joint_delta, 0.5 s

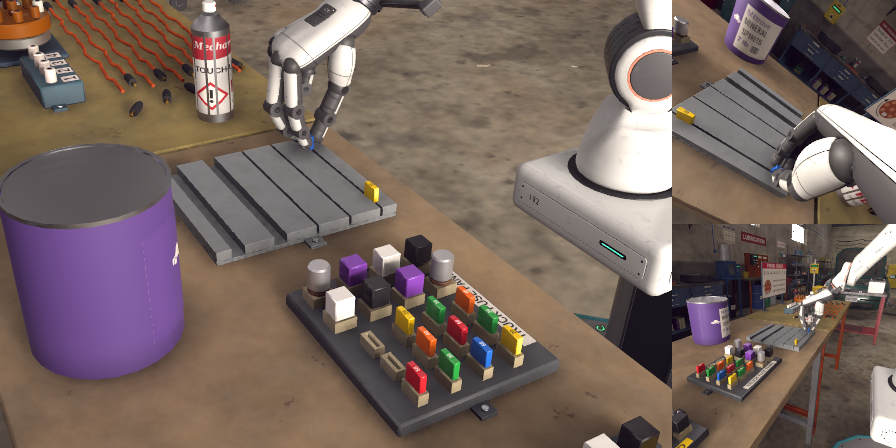R joints 41 -4 132 45 35 -91, 482 -226 26, 6 -1 -100, 100 -4 6, 1, tips 21 56 176, 34 78 178, 9 78 178, -14 57 90, -30 56 81. Torso joints 372. Base. Camera 1001 733 532, -43 -74 -52, -87 50 2

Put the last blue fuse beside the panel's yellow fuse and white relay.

R487468487431524575499t503527489i497484494m499487493r500501494l501502495
